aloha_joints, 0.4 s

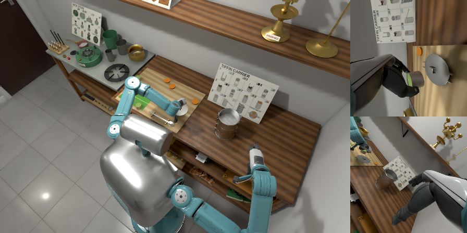R joints 116 87 -50 113 113 -88 7, 382 -360 417, 23 13 -97, 84 48 26, 96, tips 15 -12 123, 21 106 124, 4 106 125. L joints 111 40 -111 120 40 -96 57, 537 256 140, 14 68 -72, -98 20 0, 27, tips 15 -17 124, 15 -75 125, 6 -44 65. Torso joints 251. Base. Camera -68 -402 1296, 37 42 -83, 70 -71 -5
[1.945, 0.691, -1.940, 2.098, 0.699, -1.678, 0.991, 0.28, 0.015, -0.017, 0.124, 0.015, -0.075, 0.125, 0.006, -0.044, 0.065, 2.032, 1.523, -0.876, 1.973, 1.965, -1.532, 0.119, 1.00, 0.015, -0.012, 0.123, 0.021, 0.106, 0.124, 0.004, 0.106, 0.125, 0.251, 0.000, 0.000, 0.000]

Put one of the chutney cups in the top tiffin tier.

[1.963, 0.491, -1.852, 1.935, 0.749, -1.569, 0.834, 0.12, 0.015, -0.024, 0.124, 0.016, -0.068, 0.124, 0.006, -0.044, 0.065, 2.029, 1.527, -0.878, 1.976, 1.966, -1.528, 0.117, 1.00, 0.015, -0.012, 0.123, 0.021, 0.106, 0.124, 0.004, 0.106, 0.125, 0.252, 0.000, 0.000, 0.000]
